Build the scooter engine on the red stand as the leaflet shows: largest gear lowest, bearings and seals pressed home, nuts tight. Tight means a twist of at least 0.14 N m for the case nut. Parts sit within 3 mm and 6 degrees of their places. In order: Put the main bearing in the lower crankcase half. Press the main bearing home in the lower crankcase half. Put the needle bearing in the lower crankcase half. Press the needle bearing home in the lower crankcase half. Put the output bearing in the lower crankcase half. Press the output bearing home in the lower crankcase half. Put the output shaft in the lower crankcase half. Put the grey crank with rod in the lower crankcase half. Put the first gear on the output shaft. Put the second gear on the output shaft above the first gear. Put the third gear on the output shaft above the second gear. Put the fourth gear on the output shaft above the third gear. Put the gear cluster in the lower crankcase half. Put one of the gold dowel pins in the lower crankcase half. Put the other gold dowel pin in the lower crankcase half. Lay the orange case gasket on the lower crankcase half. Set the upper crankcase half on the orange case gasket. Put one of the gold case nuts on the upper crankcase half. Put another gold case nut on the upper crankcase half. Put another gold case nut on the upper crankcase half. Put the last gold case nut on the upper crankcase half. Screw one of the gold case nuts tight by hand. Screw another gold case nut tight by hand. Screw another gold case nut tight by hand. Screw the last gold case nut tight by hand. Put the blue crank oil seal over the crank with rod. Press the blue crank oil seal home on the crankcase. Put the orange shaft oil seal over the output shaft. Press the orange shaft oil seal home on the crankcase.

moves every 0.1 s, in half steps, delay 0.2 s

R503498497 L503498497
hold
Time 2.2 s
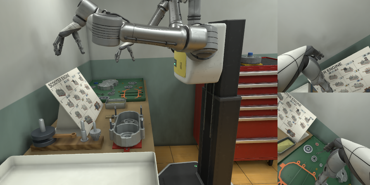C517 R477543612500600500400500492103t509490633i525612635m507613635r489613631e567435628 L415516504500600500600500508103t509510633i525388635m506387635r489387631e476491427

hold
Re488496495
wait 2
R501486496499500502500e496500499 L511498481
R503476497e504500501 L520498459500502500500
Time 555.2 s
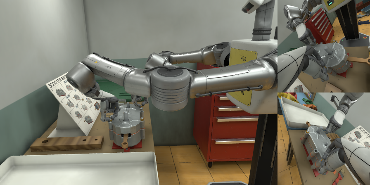C517 R502582476501600500408501460000t518538622i519562623m507547574r489545565e544542573 L469582439499600501419500442000t518461622i519436623m507453571r490457563e522530385

Rt500499500 L505500497497504500500t500501500
Rt499497500i499504500 Lt499503500i499496500
Rt499496500i499504500 Lt499504499
Rm500500503r500499503 Lt500503500i500499500
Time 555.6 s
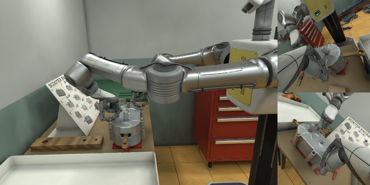C517 R502582475500600500404500471003t517536622i519565623m507547574r489545565e543543571 L469582439500600500413500451003t517463622i518433623m507453572r490457563e521530390

Ri500502500m500500505r500499504 Lt500503500m500500504r500500503
Rr500499504 Li500500501m500500506r500500505
R503498500501474498500r500500503 L504498498499472502500m500500506r500500506
R503498500501436498500m499500502 L503498500499426502500m500500502e514512411
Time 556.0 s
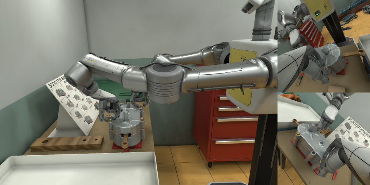C517 R502582475500600500404500471008t517533622i518569623m507547578r489544569e543543570 L469583439500600500413500451007t517466622i518432623m507453574r490457565e521530390

R501498498500410500500r500500501 L503498497502394501500m500500502r500500503
R501496498499400502500 L504496495503384500500m500500502e537508366
R501496498497400500500 L504496495504384501500
R500496500498400499500e493456496 L503498497503382503500e544484392
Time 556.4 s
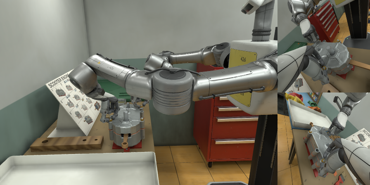C517 R502583475500600502435501424008t517533622i518569623m506547580r489544571e547537578 L469583439500600498461498408008t517467622i518431624m507453579r490457571e526532367

R500496500498406499500 L503500497503388503500
R498494499497412500500 L503496500503396503500
R500496500498414499500e479500479 L506496502503402503500t500498501i500503500e520514465
R503498500498410499500 L505498504503398503500t501496501i501505500e511556488
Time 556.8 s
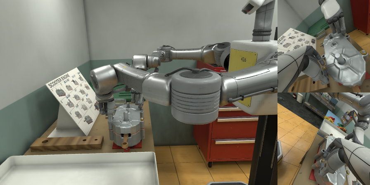C517 R502582475499600501497501400008t517533622i518569623m506547580r489544571e545530576 L469583439501600498539497408008t517467622i518431624m507453580r490457571e534527349

R503498497501406498500t500501500i500499500 L502498501502390504500t501495500i501506500
R501496496501402498500t501504500i500496500 L500498500502386504500t501494500i500500499
R501496498501400498500 L503498500502396504500t501494500
R501496498501400498500t500504500i500496500 L503496503500434503500t500499500i500501500
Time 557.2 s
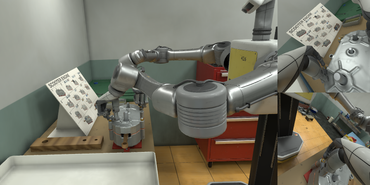C517 R502583475499600500552500415008t517534622i518568623m506547580r489544571e539531567 L469582439501600499587498451002t517463623i519435625m507453580r490457571e535534348

R504498498501408498500t501504500i501495500 L503496503499486502500t500496498i500506499m500500499r500499499
R504498498501442498500t501504500 L502498501499546502500t501493497i502510497m500500497r500500497
R503498500503488500500t500499500i500495500 L503498500499592502500t501492497i502509496m500500496r500500497e519478460
R503498500503546500500t500502500i500498499 L503498497500610500500t500493498i501507497m500500496r500500497
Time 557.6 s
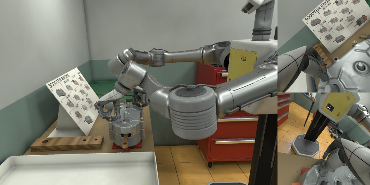C517 R502582475500600499594500465001t518538622i519564624m506547580r489544571e530533550 L469582439500600500598499482000t518460622i519436624m507453579r490456571e532538354

R502500501503586500500t500505498i500496497m500500498r500500498e529500567 L501498498500610500500t500494498m500500497r500500497e506452484
R502500504500602500500m500500497r500500497 L500500500501606498500t500494498m500500497r500500497
R503500503499604502500t501506498m500500497r500500497 L498498499501602498500t500494498m500500497r500500497
R503500503499608502500i500497499m500500497r500500497e551488584 L498498499501606498500t500493498m500500497r500499497
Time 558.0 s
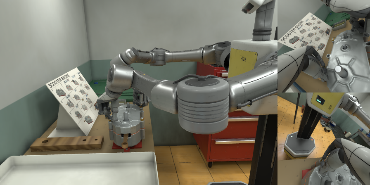C517 R502582475500600501568501426000t518538622i519562623m506547578r489544569e534533560 L469582439500600498550498414000t518460622i519437624m507453574r490457566e535529348

R503502503499612502500t501506499i501496499m500500497r500501497 L502498501501612498500t500493498m500499497
R503502503499612502500t501507498i501495498m500500497 L502498501501614498500
R504502501497608500500t500507498i501494498m500500497r500501498 L503500503501610498500t501492497i502508496m500499498r499499498
R506502500496606502500 L503500503500608497500t500496498i501504498m500500499r500499499
